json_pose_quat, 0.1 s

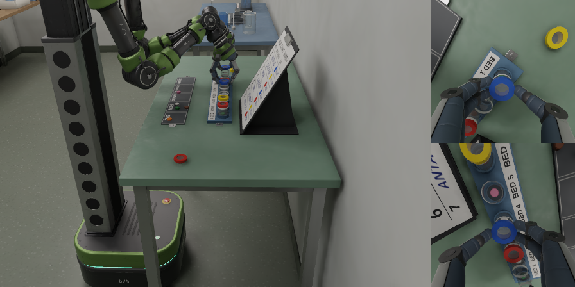R 457 82 83, 0 -1 -100, -98 21 0, 34, tips 0 -26 145, 12 25 147, -12 25 147. L 455 282 77, 0 0 -100, 85 53 0, 35, tips 0 26 145, 12 -26 147, -12 -26 147. Base. Camera 500 -1462 655, -5 87 -49, 100 4 -2
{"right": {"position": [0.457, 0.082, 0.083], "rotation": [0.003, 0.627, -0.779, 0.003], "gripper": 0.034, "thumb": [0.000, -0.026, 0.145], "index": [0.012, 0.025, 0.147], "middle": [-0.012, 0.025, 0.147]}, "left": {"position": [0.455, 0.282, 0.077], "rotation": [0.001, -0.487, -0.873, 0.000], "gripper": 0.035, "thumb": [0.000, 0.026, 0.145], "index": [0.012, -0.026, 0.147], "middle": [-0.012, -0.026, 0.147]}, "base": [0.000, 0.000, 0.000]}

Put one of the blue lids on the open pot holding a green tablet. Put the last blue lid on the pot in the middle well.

{"right": {"position": [0.456, 0.082, 0.078], "rotation": [0.000, 0.626, -0.780, 0.001], "gripper": 0.019, "thumb": [0.000, -0.017, 0.143], "index": [0.012, 0.018, 0.145], "middle": [-0.012, 0.016, 0.145]}, "left": {"position": [0.455, 0.281, 0.077], "gripper": 0.020, "thumb": [0.000, 0.018, 0.143], "index": [0.012, -0.020, 0.145], "middle": [-0.012, -0.019, 0.145]}}
